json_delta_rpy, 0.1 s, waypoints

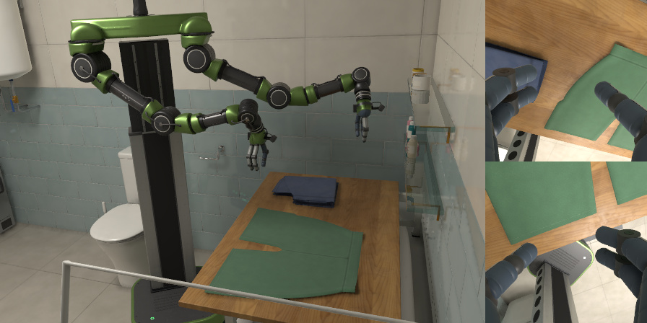R 376 389 288, 14 -6 -99, 69 -71 14, 55, tips 0 -37 145, 12 36 146, -12 36 146. L 405 829 366, 0 0 -100, 95 -30 0, 55, tips 0 37 146, 12 -35 147, -12 -35 147. Base. Camera 1908 -27 909, -91 21 -35, 24 97 -5

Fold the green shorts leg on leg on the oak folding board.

{"right": {"position": {"x": -92.7, "y": 30.0, "z": 12.3}, "rotation": {"roll": 1.3, "pitch": 2.9, "yaw": -2.3}, "thumb": {"thumb_x": 0.0, "thumb_y": -0.2, "thumb_z": 0.0}, "index": {"index_x": 0.0, "index_y": 0.3, "index_z": 0.0}, "middle": {"middle_x": 0.0, "middle_y": 0.3, "middle_z": 0.0}}, "left": {"position": {"x": 0.2, "y": 0.4, "z": 0.7}, "rotation": {"roll": -0.1, "pitch": 0.4, "yaw": -0.1}, "thumb": {"thumb_x": 0.0, "thumb_y": 0.3, "thumb_z": 0.0}, "index": {"index_x": 0.0, "index_y": -0.4, "index_z": 0.0}, "middle": {"middle_x": 0.0, "middle_y": -0.4, "middle_z": 0.0}}, "base": {"forward": -0.5, "left": 0.5, "turn_left": 0.0}}
